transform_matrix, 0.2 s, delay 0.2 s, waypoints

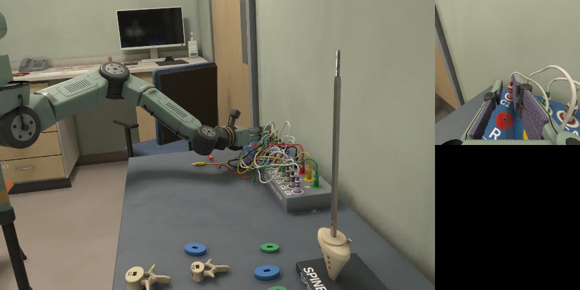R 942 209 845, 85 52 -10, 52 -86 -1, 19. Base. Camera 608 -1082 1221, 13 94 -30, 99 -16 -6
matrix: 0.094 0.517 0.851 0.942 0.044 -0.856 0.516 0.209 0.995 -0.011 -0.103 0.845; gripper: 0.019
base: 0.000 0.000 0.000

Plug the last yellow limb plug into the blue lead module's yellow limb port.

matrix: 0.300 0.633 0.714 0.933 0.156 -0.771 0.618 0.206 0.941 -0.074 -0.330 0.866
